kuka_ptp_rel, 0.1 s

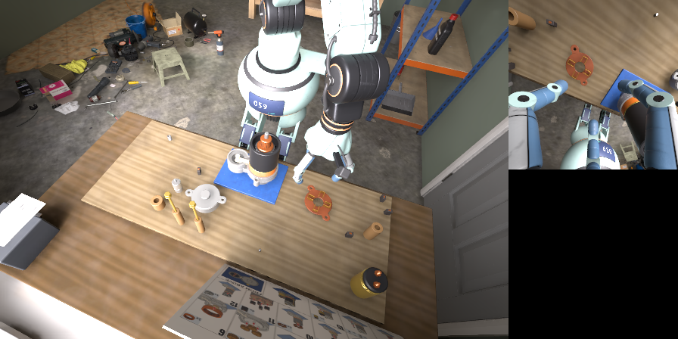R joints -31 21 103 -7 48 128, 403 240 954, 1 -1 -100, -5 -100 1, 84, tips 0 -51 146, 43 25 147, -43 25 147. Torso joints 251. Base. Camera 782 206 1438, -54 -17 -82, -36 93 4

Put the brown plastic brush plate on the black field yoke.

PTP_REL {A1 -1.19, A2 2.53, A3 -1.24, A4 -0.46, A5 -1.30, A6 2.04}
GRIP(84.5)
